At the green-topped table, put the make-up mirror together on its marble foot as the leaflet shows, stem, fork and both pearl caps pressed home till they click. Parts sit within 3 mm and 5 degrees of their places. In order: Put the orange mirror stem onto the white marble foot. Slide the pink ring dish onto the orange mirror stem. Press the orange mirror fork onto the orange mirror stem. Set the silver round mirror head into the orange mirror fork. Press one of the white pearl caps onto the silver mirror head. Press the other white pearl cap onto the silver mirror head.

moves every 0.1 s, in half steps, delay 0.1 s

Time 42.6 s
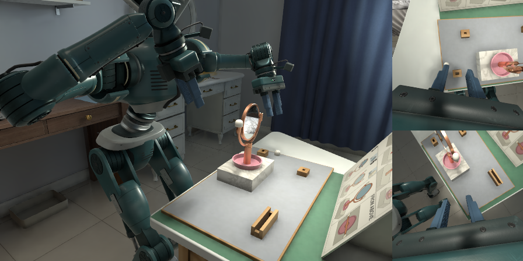C519 R499540411536590523554500416036e420529373 L569567477524592470421501438037e571529565

L520592524500462500500e494526513
L510598511502464501500
L501582503500472500500
L499556502500482500500
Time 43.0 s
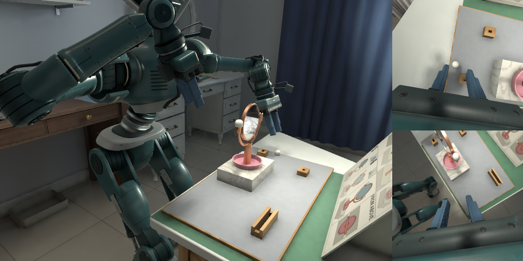C519 R499540411536590523554500416036e420529373 L573586481531592478440501420037e570535568

L499528502
L500510500500498500500
hold
hold
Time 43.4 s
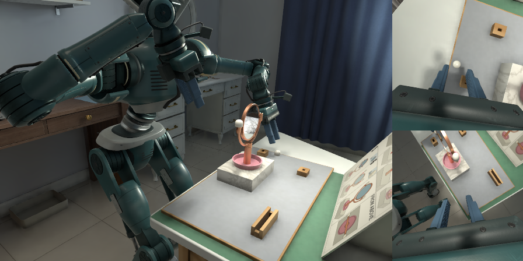C519 R499540411536590523554500416036e420529373 L573592482533592480445501417037e570538567

L504508498
L508520495500500500493
L511536493500498500500
L514544492
L514540492
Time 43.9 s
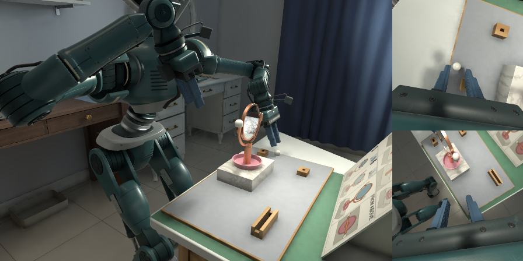C519 R499540411536590523554500416036e420529373 L574595481533592480445501416030e570540566

L510530495
L508520495
L505514496
hold
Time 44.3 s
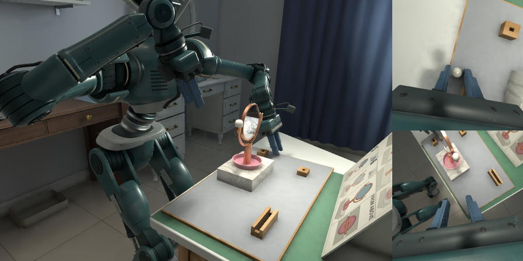C519 R499540411536590523554500416036e420529373 L577602480533592480446501416030e570543565

hold
hold
L500500500500500500469
hold
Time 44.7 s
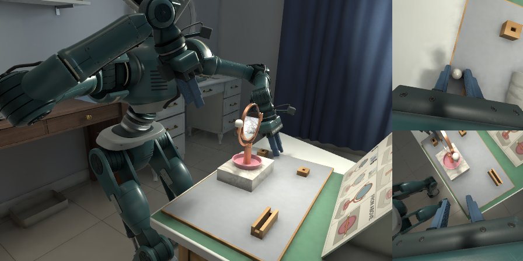C519 R499540411536590523554500416036e420529373 L577603479533592480446501416030e570543564

hold
hold
hold
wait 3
L500482500
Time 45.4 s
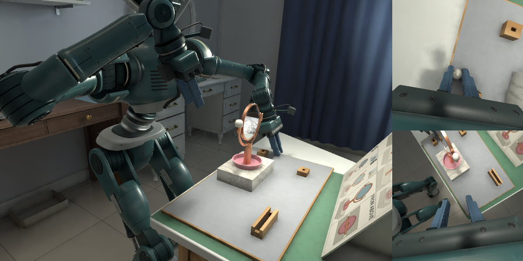C519 R499540411536590523554500416036e420529373 L577603479533592480446501416020e570543564

L499464497500502500500
L494442487500512500500
L488432474501526498500
L482430465500534500500e509470482
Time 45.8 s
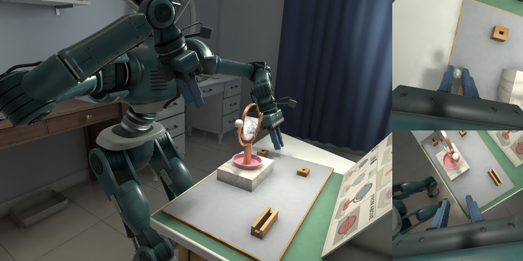C519 R499540411536590523554500416036e420529373 L576595477532592478441501419020e570541564

L479438461502538501500e510468476
L479444461500538500500
L479448461500538500500
L481448462500538500500
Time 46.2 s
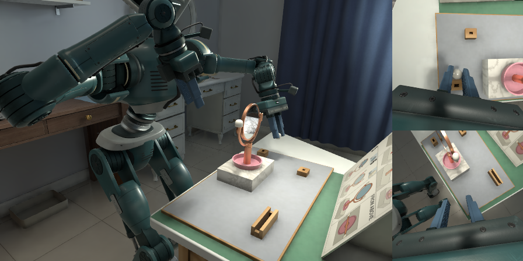C519 R499540411536590523554500416036e420529373 L572582469525592471421501438020e572535560

L481448462500538500500
L481448462500538500500
L481450462500538500500
L481450462500538500500
